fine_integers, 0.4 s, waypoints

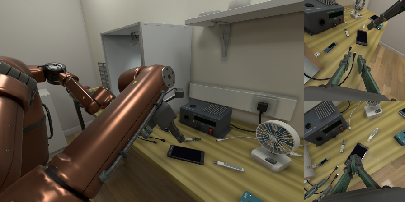R 276 -677 86, 39 -37 -84, -72 -69 -4, 0. L 339 -517 40, -8 -80 -60, -100 10 0, 24. Camera -140 -737 393, 87 33 -36, 33 -94 -7
27635,-67651,8616,26130,-11386,7815,0,33925,-51695,4034,15665,-17299,7885,2449

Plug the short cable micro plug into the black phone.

27592,-68115,7235,25490,-12191,6977,44,33972,-51696,4079,15703,-17286,7891,2449
